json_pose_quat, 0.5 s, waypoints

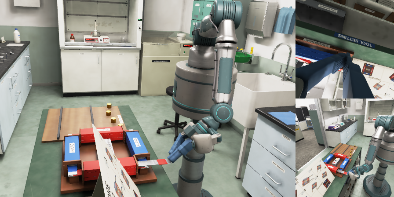R 152 628 949, 66 28 -70, -38 92 0, 0. Base. Camera 172 1477 1492, 9 -93 -35, -99 -12 6
{"arm": {"position": [0.152, 0.628, 0.949], "rotation": [0.382, -0.180, 0.903, 0.078], "gripper": 0.000}, "base": [0.000, 0.000, 0.000]}

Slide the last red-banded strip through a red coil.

{"arm": {"position": [0.192, 0.644, 0.949], "rotation": [0.256, -0.187, 0.947, 0.051]}}
